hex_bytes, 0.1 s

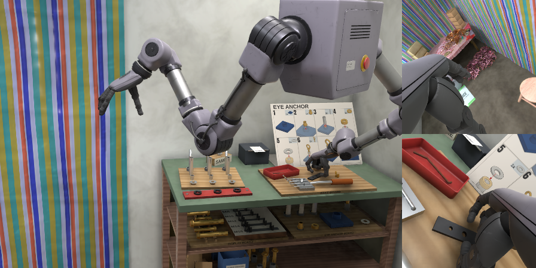R 525 683 1768, -2 100 3, -54 -4 84, 20, tips 15 22 108, 23 70 110, 5 44 74, -11 40 66, -27 38 59. L -243 322 1350, -4 100 3, 100 4 7, 96, tips 15 12 123, 26 -105 124, 5 -106 125, -16 -106 122, -40 -102 103. Base. Camera 704, 1 28 96, 100 -3 0

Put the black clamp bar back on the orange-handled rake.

7FD7FD829800800800CB9800800800800800800800800800800800800800800800800800800800800800000800800800800800800800800800800800800800800800800800800
